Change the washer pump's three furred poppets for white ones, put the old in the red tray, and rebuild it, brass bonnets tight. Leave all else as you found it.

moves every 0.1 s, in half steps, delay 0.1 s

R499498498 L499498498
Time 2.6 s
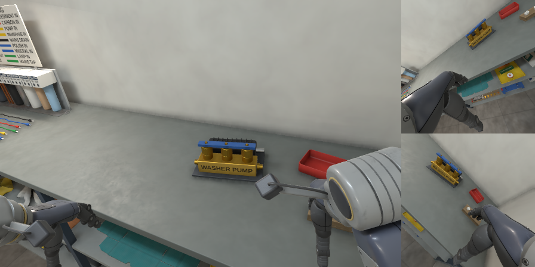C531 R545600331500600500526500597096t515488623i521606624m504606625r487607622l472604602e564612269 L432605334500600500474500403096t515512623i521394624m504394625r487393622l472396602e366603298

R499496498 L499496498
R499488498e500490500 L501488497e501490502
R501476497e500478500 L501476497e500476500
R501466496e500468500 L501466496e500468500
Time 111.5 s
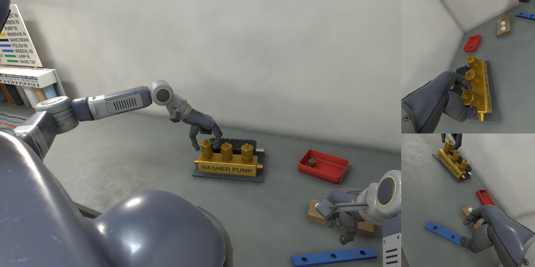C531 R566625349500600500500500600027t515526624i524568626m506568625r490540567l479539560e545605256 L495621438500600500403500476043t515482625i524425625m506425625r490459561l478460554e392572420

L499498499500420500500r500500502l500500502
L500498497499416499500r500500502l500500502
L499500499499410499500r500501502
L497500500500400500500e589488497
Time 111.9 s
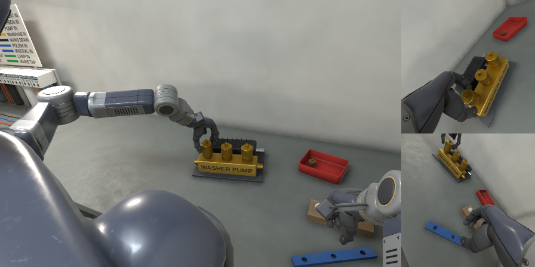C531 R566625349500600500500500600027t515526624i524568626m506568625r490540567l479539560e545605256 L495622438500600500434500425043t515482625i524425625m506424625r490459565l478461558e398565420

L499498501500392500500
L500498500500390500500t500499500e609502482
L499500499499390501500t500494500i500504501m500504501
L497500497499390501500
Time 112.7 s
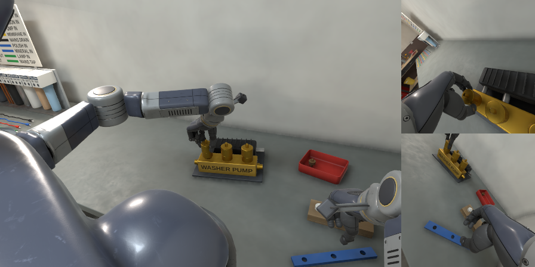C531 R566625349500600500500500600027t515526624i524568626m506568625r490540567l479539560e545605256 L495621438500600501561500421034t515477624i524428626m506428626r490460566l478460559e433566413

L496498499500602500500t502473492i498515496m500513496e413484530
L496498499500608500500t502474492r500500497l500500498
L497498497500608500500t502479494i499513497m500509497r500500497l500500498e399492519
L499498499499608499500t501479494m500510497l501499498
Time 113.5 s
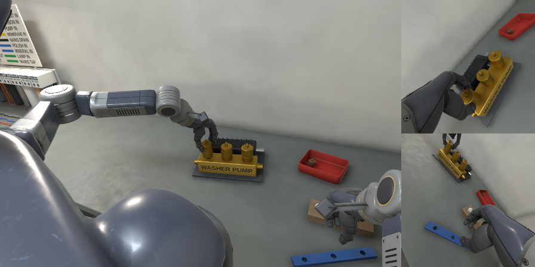C531 R566625349500600500499500600027t515526624i524568626m506568625r490540567l479539560e545605256 L495622438500600500428500430030t515475624i524429626m506430625r490460559l479459553e396564420

L500498497499576499500t501486497i498509498m500507498l500499498
L498498496500576497500t502486497r499499499
L498498496501578499500t502486497m500506498
L498498496500580500500t502489497i500507498m500505498r500499499
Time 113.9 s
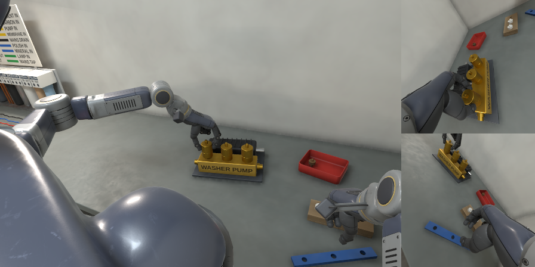C531 R566625349500600500500500600027t515526624i524568626m506568625r490540567l479539560e545605256 L495622438500600500402500482031t514475624i523429626m506430625r490459557l478458551e392572419

L498498496500586500500t501491498i500506499m500503499r500499499
L498498496501596501500t501489498i500507499m500504499
L498498496500586500500t501493499i499504499m500503499
L500498494500548500500t500499500i500501500m500501500
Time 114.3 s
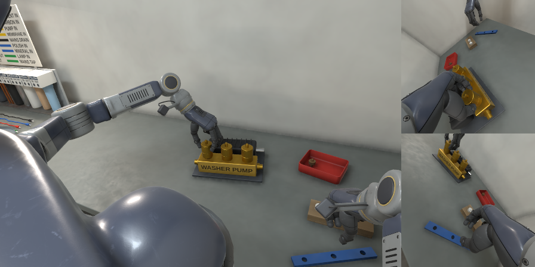C531 R566625349500600500500500600027t515526624i524568626m506568625r490540567l479539560e545605256 L495622438500600500411500546031t515476624i524430626m506430625r490457556l478458551e405578419

L497498494503498500500t500501500i500498500m500498500r500501500
L496498499503446500500t500501499i500496500m500496500e442506505
L494500500500412500500t501501499i500495500m500495500
L496498499500408500500t501502500i500496500m500496500e426488502
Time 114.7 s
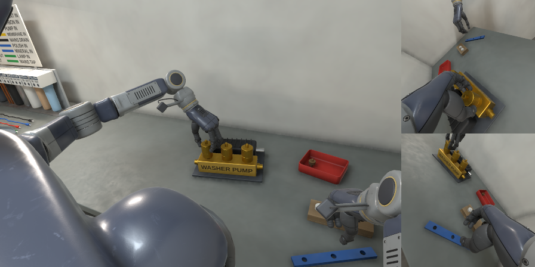C531 R566625349500600500500500600027t515526624i524568626m506568625r490540567l479539560e545605256 L495622438500600500412500548036t514480624i524428625m506429625r490458556l478458551e405578419

L499498499500414500500r500500503l500501501
L499498499500418500500r500501504l501502505
L500500497499422499500t500501500m501499500r500499505l500501504
L499498499499424499500r500501505l500501503
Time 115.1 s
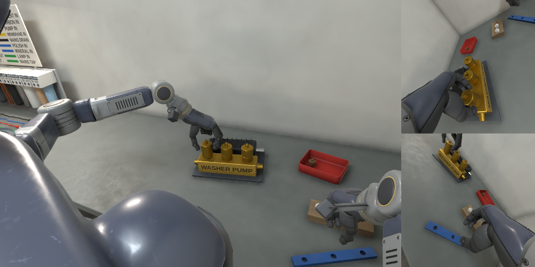C531 R566625349500600500500500600027t515526624i524568626m506568625r490540567l479539560e545605256 L495622438499600500401499483042t515482624i524425625m506425625r490459559l478460553e393573419

L499498499500422500500r500501505l500500502
L499498499500418500500
L499498499500414500500r500500502l500500502
L499500499500404500500e575484500
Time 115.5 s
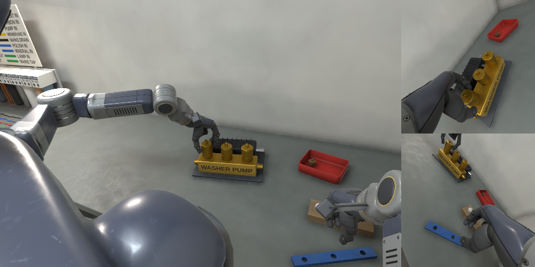C531 R566625349500600500500500600027t515526624i524568626m506568625r490540567l479539560e545605256 L495622438500600500428500430043t515482624i524424625m506424625r490460565l478460556e396567420

L500500500500394500500l500500502
L499498501500392500500e604498487
L497500500500390500500t500495500i500505500m500505500l501501502
L496500499499390501500e608512468
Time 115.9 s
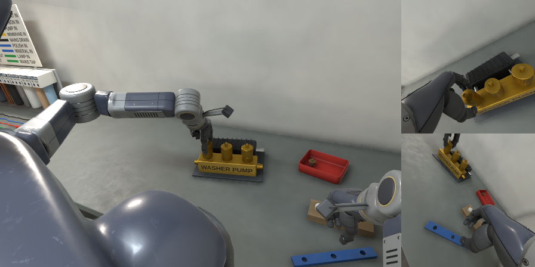C531 R566625349500600500500500600027t515526624i524568626m506568625r490540567l479539560e545605256 L495622438501600500497500400043t515482624i524424625m507424625r490460566l478460559e415565419

L496500496499402501500i500505500m500505500
L496500496499442501500t500496500i500504500m500504500
L497502497499490501500t501493499i499504499m500504499l500500499
L497500497500546500500t502479494i498511497m499510496r500500498l500500498e465492516
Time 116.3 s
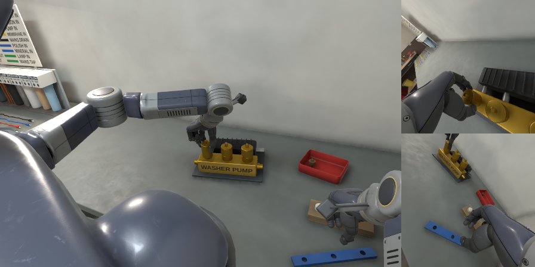C531 R566625349500600500500500600027t515526624i524568626m506568625r490540567l479539560e545605256 L495622438500600500560500420034t514478624i524429626m507429625r490460566l479461560e433567413

L497500497500590500500t504467488i498517495m499516494r500500497l501500497
L496500499500608500500t502474491i499514496m500513495r500500497e399486530
L496498499499608499500t501482495i499511497m500510497r500500497l501499497
L497498497499608499500t501481494r500500497e400498515
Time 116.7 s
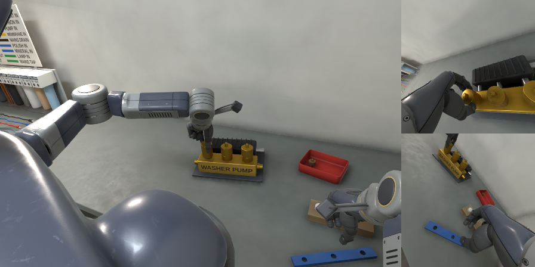C531 R566625349500600500499500600027t515526624i524568626m506568625r490540567l479539560e545605256 L495622438500600500508500400030t516475624i524430625m506430625r490460563l479461557e419565418

L499498499500606500500t500480494i498512497r500500497l500500498
Re502500504 L498498496501596499500t500481495i498511498r500500497l500500498e424504502
Re500500506 L498498496500588497500t500483495i498510498m500509497l500500498e441504498
L499498499499582499500t501484496i499510498r500499498l500499498
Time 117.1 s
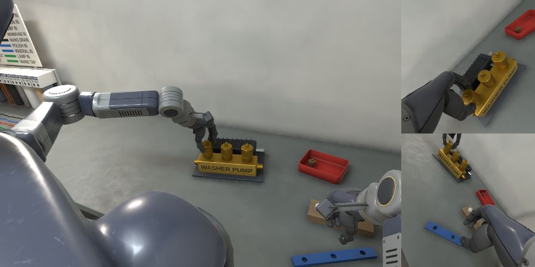C531 R566625349500600500500500600027t515526624i524568626m506568625r490540567l479539560e545605256 L495622438499600500435500424030t515475624i524430625m506429625r490460559l479461554e398565420

L499498499499578499500t501486496m500509497l500499498
L499498499499576499500t501489497i499507498m500507498r499499498
L500498497500576500500t501490498i499506499m500506499l500499499e513542498
L498498496500578500500t501490498r500499499
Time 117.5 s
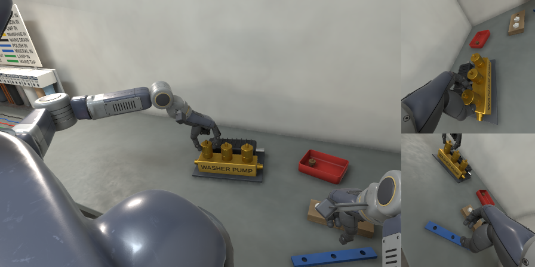C531 R566625349500600500500500600027t515526624i524568626m506568625r490540567l479539560e545605256 L495622438500600500403500475031t514476624i524430625m506429625r490459557l479459552e392572420

L498498496501582499500t501487497m500506498r500498499
L497500497501590499500t501487497
L497500497500596500500t501484496i500508498m500508497
L498498496500568500500t501482496i499509498m500509498
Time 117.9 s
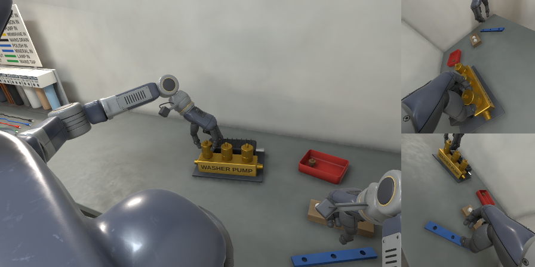C531 R566625349500600500500500600027t515526624i524568626m506568625r490540567l479539560e545605256 L495622438500600500407500537031t514476624i523431625m506430625r490457556l478459551e402579419

L498498496501528499500t501480495i499510497m500510497
Lt502480495i499508498m500508497
L497498497501500501500t502481496m500507498
L497498497t502482496i499507499
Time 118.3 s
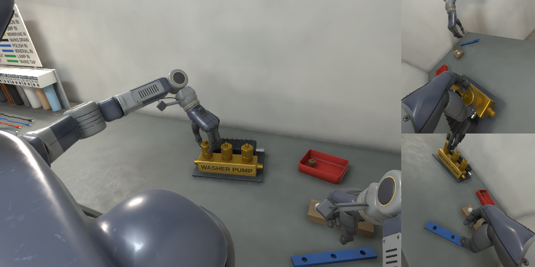C531 R566625349500600500499500600027t515526624i524568626m506568625r490540567l479539560e545605256 L495622438501600499423501564031t514477624i524432625m506431625r490457556l478459551e411578419

Lt502485497i499506499m500506498
Lt501494499i500502499m500503499
L497500497501498501500t500501500i500500499m500499500
L497500497501464501500t500502500i500498500m500498500e465502505
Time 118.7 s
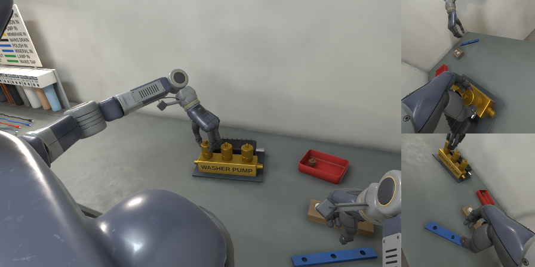C531 R566625349500600500500500600027t515526624i524568626m506568625r490540567l479539560e545605256 L495622438500600499423501564032t513478624i524432625m506431625r490457556l478459551e412578419

L496498499503422500500t500502500i500497500m500497500
L494498500501408499500t501502500i500495500m500496500e415500502
R496498499 L496498499500412497500t501503500i500495500m500496500r500501504l500500502
L499498499499416499500t501502500i500496500m500497500l500501503e458468501
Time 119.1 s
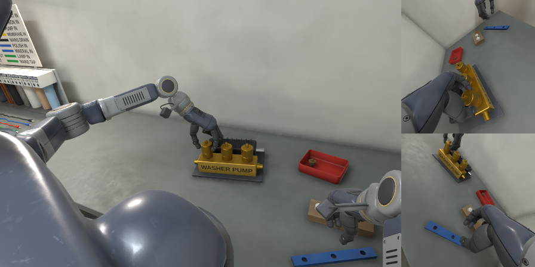C531 R565625349500600500500500600027t515526624i524568626m506568625r490540567l479539560e545605256 L495622438500600500400500506040t514482624i524427625m506426625r490458557l478459552e395577419

L500498500500420500500r500503504l501502506
L499498499500424500500t501500500r500501505
Re501500501 L500500497499424499500r500501505l500500503e511476503
L499500499499420499500r500499503l500500502
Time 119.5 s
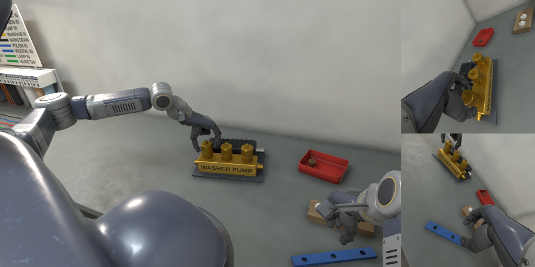C531 R566625349500600500500500600027t515526624i524568626m506568625r490540567l479539560e545605256 L495622438500600500410500456043t515482624i524425625m506425625r490460563l479461557e392570420

L499498499500416500500r500500502l500500502
L499498499500410500500e567482503
L500500500500400500500
L499500501500392500500r500500501e604494489
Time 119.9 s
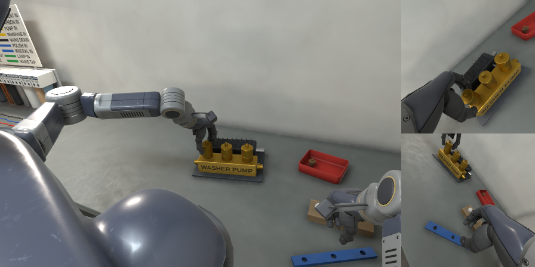C531 R566625349500600500499500600027t515526624i524568626m506568625r490540567l479539560e545605256 L495622438500600500466500406043t515482624i524425625m506424625r490460565l478461559e407566420

L497500500499390501500t500499500m500501500
L499498499499390501500t500495500i500504500m500505500e608508474
L497498497499390501500
L496500496499418501500t500495500i500504500m500505500
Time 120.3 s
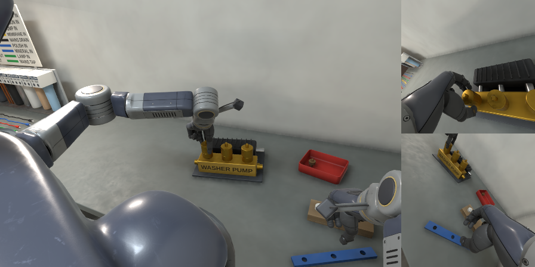C531 R566625349500600500499500600027t515526624i524568626m506568625r490540567l479539560e545605256 L495622438501600500538500408038t515480624i524427625m506427625r490460566l478461559e424566416

L496502496499464501500t500496500i500504500m500501500
L496500499500522500500t500496499i499502500m500503499e487492507
L496500499500574500500t502484496i499508499m500509497r500500498l500500498
L496500499500600500500t503473491i498514497m500514495r500500497e406486532
